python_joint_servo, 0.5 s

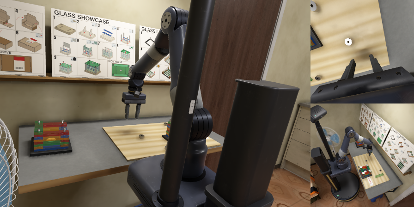R joints -1 31 95 0 53 4, 477 9 110, 1 1 -100, 6 100 1, 44. Torso joints 527. Base. Camera -428 488 463, 80 -54 -26, -52 -84 14
arm.servo_j([-0.017, 0.547, 1.665, 0.008, 0.923, 0.072])
arm.gripper.move(0.044)
torso.move(0.527)
base.move(0.000, 0.000, 0.000)

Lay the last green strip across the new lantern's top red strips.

arm.servo_j([0.264, 0.610, 1.618, 0.000, 0.906, -0.213])
